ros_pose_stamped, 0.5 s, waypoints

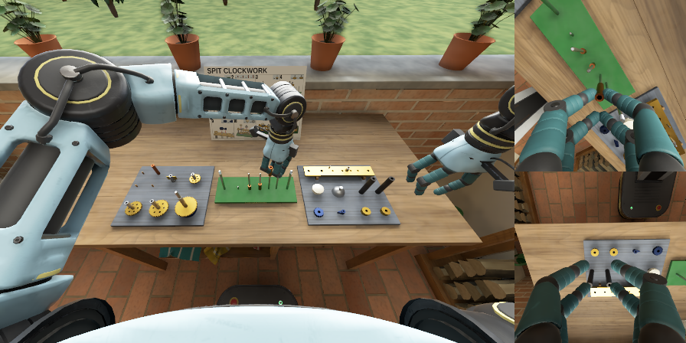R 359 -408 207, 0 0 -100, 0 100 0, 29, tips 19 -22 131, 19 22 131, -19 22 131, -19 -22 131. L 456 -59 138, 0 0 -100, 82 -57 0, 6, tips 19 10 131, 19 -12 131, -19 -7 130, -19 5 130. Base. Head 0 52. Camera 128 -2 552, 61 0 -79, 0 -100 0
right_pose: {position: {x: 0.3586, y: -0.4082, z: 0.2067}, orientation: {x: 0.000, y: -1.000, z: -0.001, w: 0.001}}
right_gripper: {position: 0.0286}
right_thumb: {thumb_x: 0.0186, thumb_y: -0.0224, thumb_z: 0.1312}
right_index: {index_x: 0.0186, index_y: 0.0224, index_z: 0.1313}
right_middle: {middle_x: -0.0186, middle_y: 0.0224, middle_z: 0.1313}
right_ring: {ring_x: -0.0186, ring_y: -0.0224, ring_z: 0.1313}
left_pose: {position: {x: 0.4562, y: -0.0586, z: 0.1383}, orientation: {x: -0.886, y: -0.464, z: -0.001, w: 0.002}}
left_gripper: {position: 0.0059}
left_thumb: {thumb_x: 0.0186, thumb_y: 0.0101, thumb_z: 0.1309}
left_index: {index_x: 0.0186, index_y: -0.0120, index_z: 0.1315}
left_middle: {middle_x: -0.0186, middle_y: -0.0066, middle_z: 0.1303}
left_ring: {ring_x: -0.0186, ring_y: 0.0048, ring_z: 0.1304}
base: {forward: 0.0000, left: 0.0000, turn_left: 0.000}
head: {pan: 0.001, tilt: 0.907}

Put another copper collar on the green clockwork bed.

right_pose: {position: {x: 0.3586, y: -0.4080, z: 0.2067}, orientation: {x: 0.000, y: -1.000, z: 0.000, w: 0.001}}
right_gripper: {position: 0.0290}
right_thumb: {thumb_x: 0.0186, thumb_y: -0.0226, thumb_z: 0.1313}
right_index: {index_x: 0.0186, index_y: 0.0226, index_z: 0.1314}
right_middle: {middle_x: -0.0186, middle_y: 0.0226, middle_z: 0.1314}
right_ring: {ring_x: -0.0186, ring_y: -0.0226, ring_z: 0.1314}
left_pose: {position: {x: 0.4576, y: -0.0587, z: 0.0742}, orientation: {x: -0.886, y: -0.464, z: -0.001, w: 0.002}}
left_gripper: {position: 0.0000}
left_thumb: {thumb_x: 0.0186, thumb_y: 0.0019, thumb_z: 0.1274}
left_index: {index_x: 0.0186, index_y: 0.0034, index_z: 0.1250}
left_middle: {middle_x: -0.0186, middle_y: 0.0036, middle_z: 0.1256}
left_ring: {ring_x: -0.0186, ring_y: -0.0068, ring_z: 0.1248}
base: {forward: -0.0001, left: 0.0002, turn_left: 0.000}
